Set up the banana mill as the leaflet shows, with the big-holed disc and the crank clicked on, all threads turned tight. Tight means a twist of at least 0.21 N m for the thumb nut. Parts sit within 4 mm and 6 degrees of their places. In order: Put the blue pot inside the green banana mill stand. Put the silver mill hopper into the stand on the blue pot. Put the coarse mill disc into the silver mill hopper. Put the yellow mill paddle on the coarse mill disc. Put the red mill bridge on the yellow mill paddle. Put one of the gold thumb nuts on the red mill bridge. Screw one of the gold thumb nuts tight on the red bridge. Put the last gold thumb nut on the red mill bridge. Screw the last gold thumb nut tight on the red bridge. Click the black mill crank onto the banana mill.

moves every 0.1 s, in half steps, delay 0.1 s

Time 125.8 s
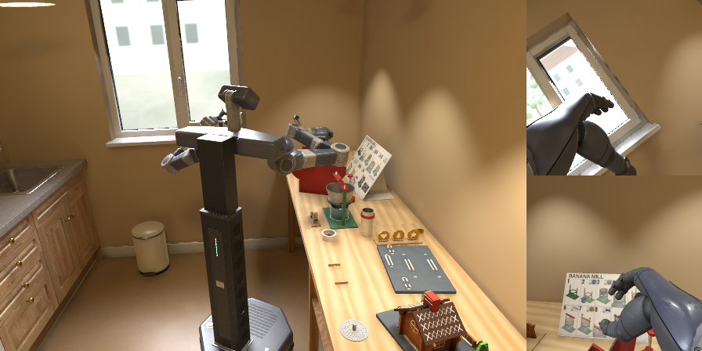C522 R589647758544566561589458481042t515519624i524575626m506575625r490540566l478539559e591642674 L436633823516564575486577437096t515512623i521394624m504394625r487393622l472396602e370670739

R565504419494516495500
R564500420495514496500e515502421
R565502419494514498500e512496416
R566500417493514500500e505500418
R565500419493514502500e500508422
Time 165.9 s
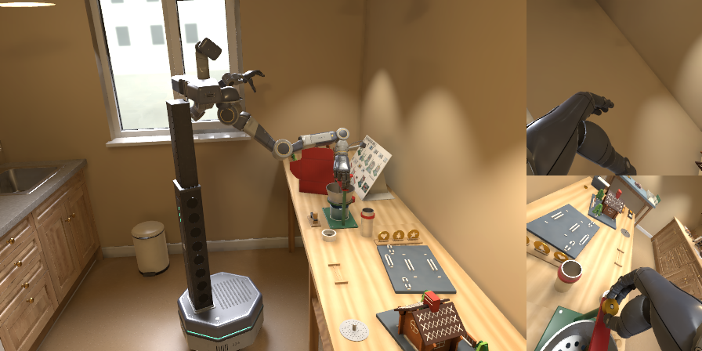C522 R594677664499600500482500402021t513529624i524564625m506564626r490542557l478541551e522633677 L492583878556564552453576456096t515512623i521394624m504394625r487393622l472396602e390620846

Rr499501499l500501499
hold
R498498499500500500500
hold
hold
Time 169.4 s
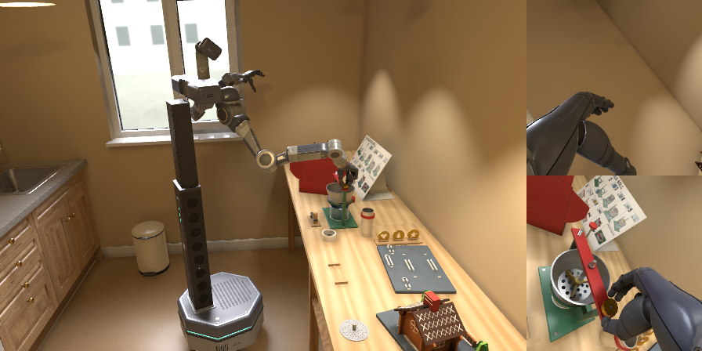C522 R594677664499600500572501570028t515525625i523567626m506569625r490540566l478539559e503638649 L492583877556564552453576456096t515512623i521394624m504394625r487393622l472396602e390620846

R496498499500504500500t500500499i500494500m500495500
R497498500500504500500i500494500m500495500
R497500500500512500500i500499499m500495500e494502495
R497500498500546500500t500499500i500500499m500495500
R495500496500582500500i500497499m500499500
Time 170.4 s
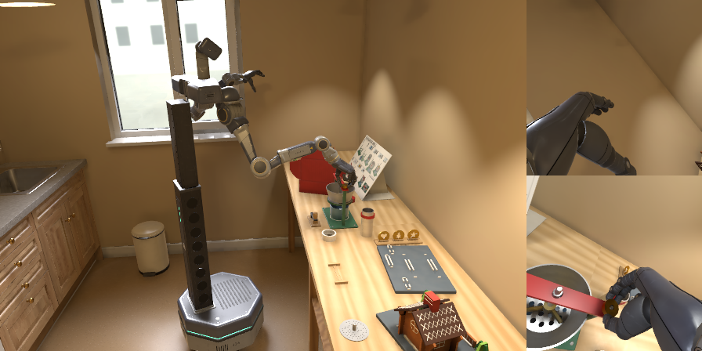C522 R594678664498600501593502463021t515527624i524562626m506564626r490540563l479539557e497649658 L492583878556564552453576456096t515512623i521394624m504394625r487393622l472396602e390620846

R497498498500608500500l501501498
R496498499500610503500t502517495i498488496m500489496r500500497l500500498e572466545
R496500499500610503500r500501497l500500498
R496500499499608502500t502518495l500500498
R497498500500604500500t502517496i498490497m500491497r500501497l500501498
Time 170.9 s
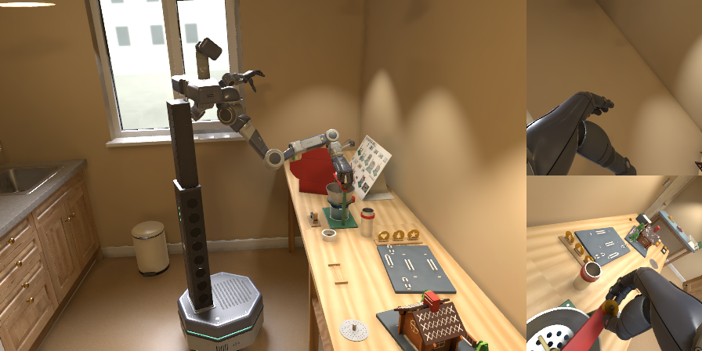C522 R594678663499600500517501401021t515526624i525561625m506563625r490541559l479540553e515640671 L492583877556564552453576456096t515512623i521394624m504394625r487393622l472396602e390620846

R496498502500578500500t501515496i498491497m500492497l500501498
R496498502500536500500t502513497i498492498m500493497r500501498
Rt502515496i498490497m500491496l500501499
Rt502517496m499490496r500502499
Rt502519495i497488496m499489496
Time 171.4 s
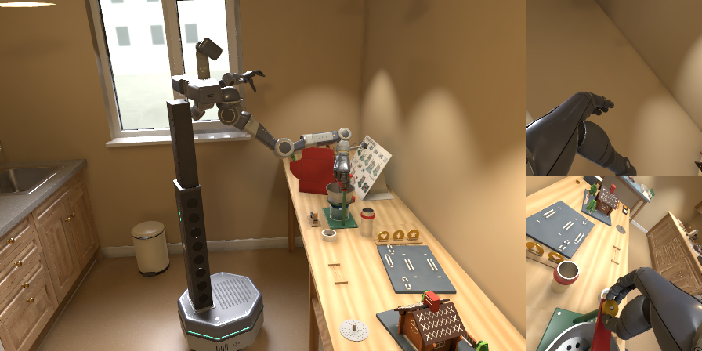C522 R594677663499600500481500402021t515526624i525562626m507564626r490542556l478541551e522633677 L492583877556564552453576456096t515512623i521394624m504394625r487393622l472396602e389620846

Rt501510498i498494498m500494498r500501500
R497500500500496500500t500499500i499500500m501500500r500499500
R497500500500474500500t500498500i500501500m500502500
R497500500503438500500t500497500i500502500m500503500r500499500e456544459
R497500500503412500500t500496500i500503500m500504500
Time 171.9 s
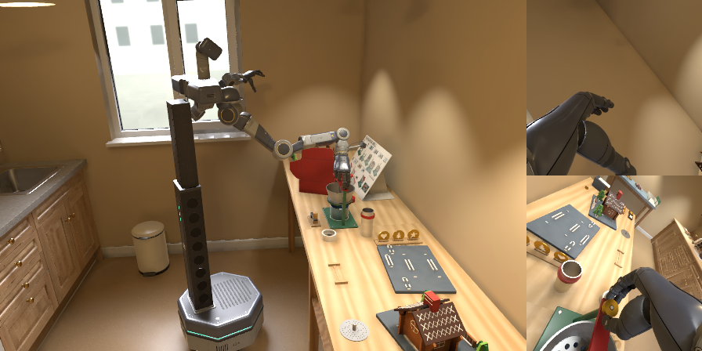C522 R594677663498600500503500400026t515524624i524564626m506566626r490542556l478542551e518638673 L492583878556565552453576456096t515512623i521394624m504394625r487393622l472396602e389620846

R498498499500404500500t500494500i500510499m500507499r500499502l500499502
R498498499498404499500t500497500r500499506l500499503
R498500499500406497500t500501500i499506499m500503499e436532456
R497500500501406498500t500502500i499500500l501499505
R498500499500406500500r500500502
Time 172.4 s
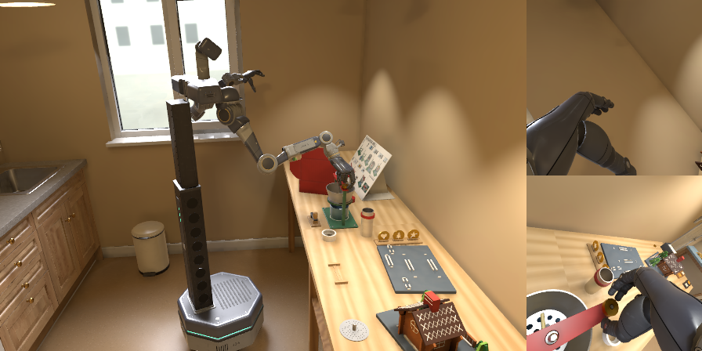C522 R594678664498600500580502441036t515522624i524573625m507572625r490541562l478540555e500648661 L492583878556564552453576456096t515512623i521394624m504394625r487393622l472396602e390620846

R498500499498406499500r500500502l500500503
R498500499500406500500l500500502e479492461
R500498497500404500500r500500502
R498498496500404500500r500500502
R500498497503406500500
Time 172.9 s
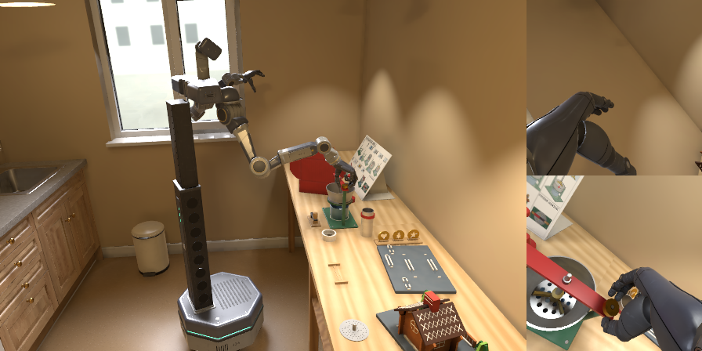C522 R594678664498600499596502526035t515522624i523572625m507572625r490540565l478540559e496646651 L492583878556564552453576456096t515512623i521394624m504394625r487393622l472396602e390620846

R500498497503406500500l500499501
R498498499501426498500
R499496502501464498500
hold
hold
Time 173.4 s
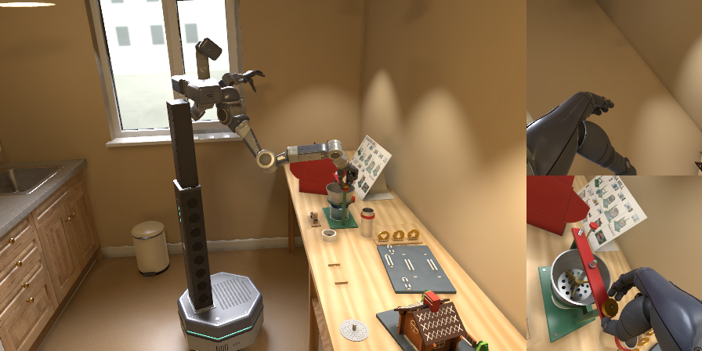C522 R594678664499600501571500570035t515522624i523572625m507572625r490540565l478539560e503638648 L492583877556564552452576456096t515512623i521394624m504394625r487393622l472396602e390620846

Rl501500500
hold
Rt500504500i500495500m500496500
R498500499m500495500
R498500499500502500500t500504500i500495500
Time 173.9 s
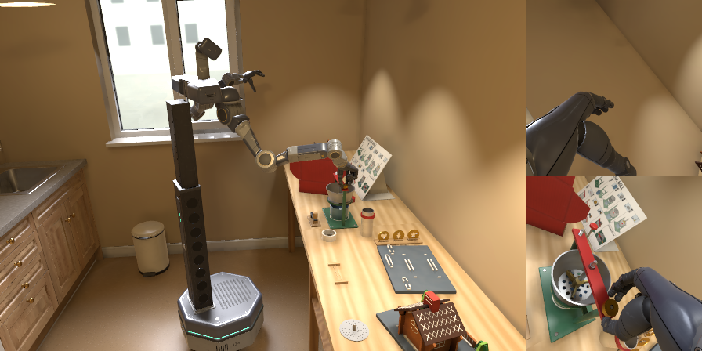C522 R594678664499600501571500570029t515524624i523568626m507569625r490540566l479539560e503638648 L492583877556564552453576456096t515512623i521394624m504394625r487393622l472396602e390620846

R497498498500504500500t500504500i500494500m500495500
R496498499500504500500t500499500i500495500m500495500
R497498500500504500500i500499500m500495500
R497500500500512500500t500505499i500497499m500499499
R497500498499546502500t501513497i499494498m499496498r500500498l500501498
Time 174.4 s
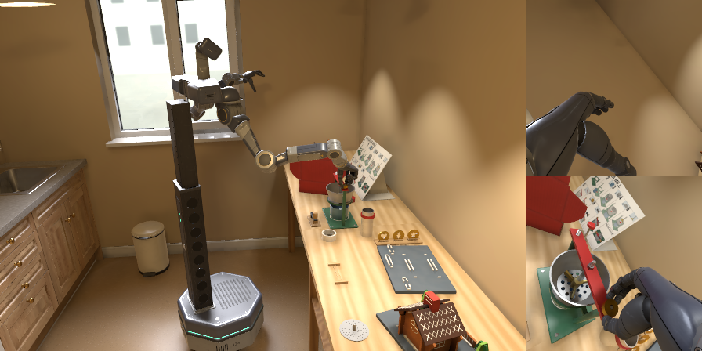C522 R594678664499600501575501566025t515525624i524564626m507564625r490540566l479539560e502639648 L492583878556564552453576456096t515512623i521394624m504394625r487393622l472396602e390620846

R497500498499584502500t501513497r500500497l500500497e459538511
R497498498500600500500t501512497i499494498m500494498l501500497
R498498499501600498500t501514496i499492497m500493497r500500497l501500497
R500498497500600500500t502515496i499490497m500491496r500500497
R500498497500604500500t502517495m499490496l500500498
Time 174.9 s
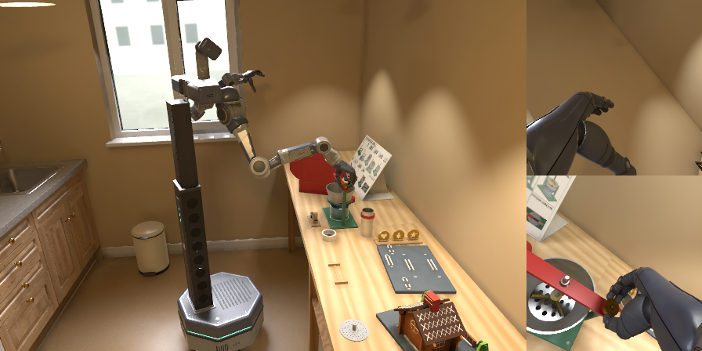C522 R594678664498600501600502494022t515528624i524564625m506565625r491540562l479539556e495647653 L492583878556564552453576456096t515512623i521394624m504394625r487393622l472396602e390620846

R498498496500606500500t502518495r499500497l500500498e539496538
R498498496500608500500l500500498
R498498496499610502500i498491497m500491497r500501497l500501498
R498498496499610502500
R498498496500608500500e581444552
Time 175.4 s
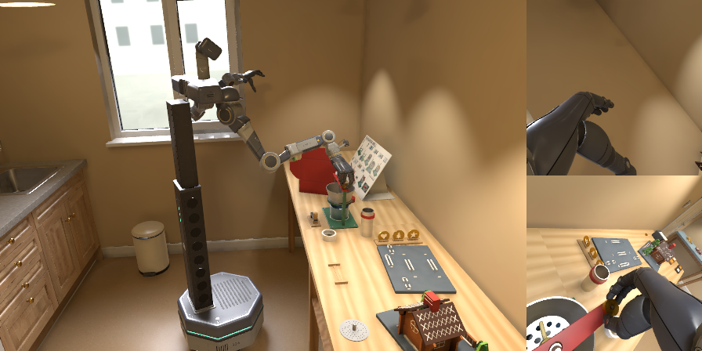C522 R594678664498600501548502412021t515527624i524563625m506564625r490541558l479540553e506646664 L492583878556564552453576456096t515512623i521394624m504394625r487393622l472396602e390620846

R496498495500604500500r499501499l500501499
R495496496500582500500
R497498498500542500500
R497498498r500501499l500501499
R495496496500500500500
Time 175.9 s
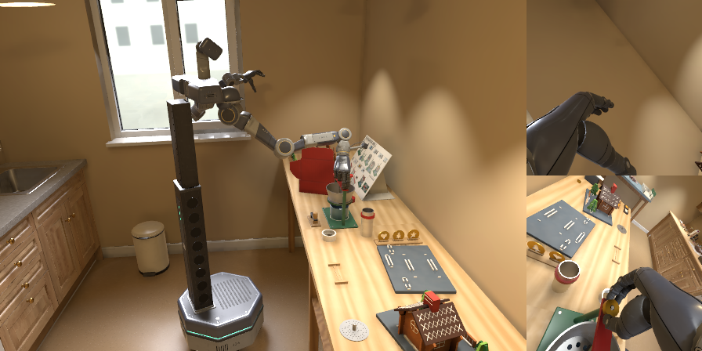C522 R594677663498600501481500402021t514527624i524562625m506564625r490542556l478541551e522632676 L492583878556564552453576456096t515512623i521394624m504394625r487393622l472396602e389620846

Rt504519495r500501499
Rt502511497i499495499m500496498
R497498498500498500500t500501500i500499500m500499500r500500501
R497498498500478500500t499499500i500501500m500502500
R497498498498442499500t499498500i500503500m500503500l500499501
